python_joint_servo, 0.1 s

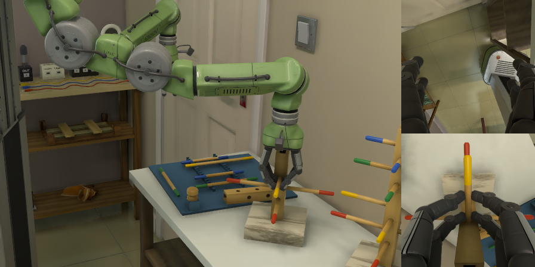R joints 0 26 35 32 141 115 -24, 627 -201 152, -1 -1 -100, -97 24 0, 5, tips 19 -10 147, 18 11 147, -18 11 147, -18 -11 146. L joints 48 -19 58 74 60 -148 109, 332 477 188, 0 0 -100, 13 -99 0, 126, tips 18 74 147, 18 -74 147, -18 -74 147, -18 74 147. Torso joints 836. Base. Camera 414 -1392 712, 2 94 -35, 100 -1 3
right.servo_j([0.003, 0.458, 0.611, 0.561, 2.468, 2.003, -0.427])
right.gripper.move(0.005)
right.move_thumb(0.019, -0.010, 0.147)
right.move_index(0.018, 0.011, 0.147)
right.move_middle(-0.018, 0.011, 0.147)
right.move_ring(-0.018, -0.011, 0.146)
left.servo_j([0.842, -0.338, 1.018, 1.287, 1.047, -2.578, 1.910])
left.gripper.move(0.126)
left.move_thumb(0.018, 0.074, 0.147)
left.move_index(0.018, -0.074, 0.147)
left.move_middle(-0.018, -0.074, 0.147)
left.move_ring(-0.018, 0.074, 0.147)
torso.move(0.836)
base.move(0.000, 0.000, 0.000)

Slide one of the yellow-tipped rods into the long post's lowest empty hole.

right.servo_j([0.003, 0.457, 0.612, 0.562, 2.468, 2.003, -0.428])
right.gripper.move(0.006)
right.move_thumb(0.019, -0.010, 0.146)
right.move_index(0.018, 0.012, 0.147)
right.move_middle(-0.018, 0.012, 0.147)
right.move_ring(-0.018, -0.012, 0.146)
